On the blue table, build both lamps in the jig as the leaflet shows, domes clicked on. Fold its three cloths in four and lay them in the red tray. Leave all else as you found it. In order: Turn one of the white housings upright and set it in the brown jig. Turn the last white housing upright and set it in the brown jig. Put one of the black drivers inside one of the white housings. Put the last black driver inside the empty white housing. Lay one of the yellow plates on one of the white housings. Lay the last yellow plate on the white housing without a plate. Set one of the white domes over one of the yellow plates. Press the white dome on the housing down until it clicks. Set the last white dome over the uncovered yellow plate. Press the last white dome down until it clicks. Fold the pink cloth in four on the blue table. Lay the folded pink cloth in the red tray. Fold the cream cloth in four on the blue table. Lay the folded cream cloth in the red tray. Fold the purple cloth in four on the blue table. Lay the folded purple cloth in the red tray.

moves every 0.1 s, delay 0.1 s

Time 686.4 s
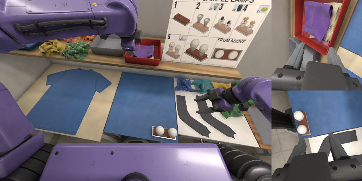C558 R583614298459591508519500598060e631583216 L493564357509578561489562422060e412523285 E500557

L467501499491500502500
L475501499493499501500
L485500500
hold
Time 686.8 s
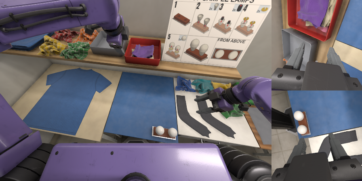C558 R583614298459591508519500598060e631583216 L482564357508584553488554416060e407524283 E500557

hold
hold
hold
hold
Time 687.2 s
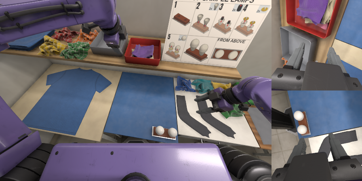C558 R583614298459591508519500598060e630583216 L481564357508585552488553416060e406524283 E500557

L504500501500500500460
L509501502499500500460
L517501504499500500460
L523502506498500500480e521500512
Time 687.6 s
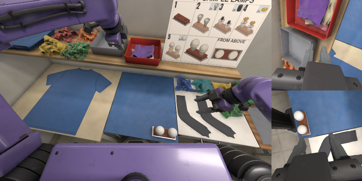C558 R583614298459591508519500598060e631583216 L484564358508585552488552416020e409524284 E500557

L529501508498500500500e527500514
L532502509e531500515
L534501510498501501500e534499514
L535502510e535501513
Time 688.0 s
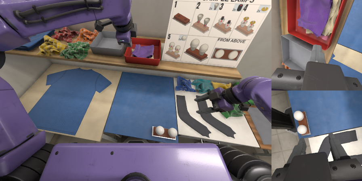C558 R583614298459591508519500598060e630582216 L495565361507587550488550414000e419523289 E500557

L535503508498500500500
L535505507
L534508505499500500500
L534511504499500500500
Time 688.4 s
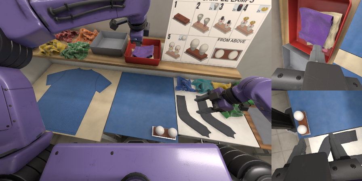C558 R583614298459591508519500598060e630582216 L507566363507588548488548413000e432524293 E500557

L533513502
L531515502499500500500e527510508
L525517501
L518518501
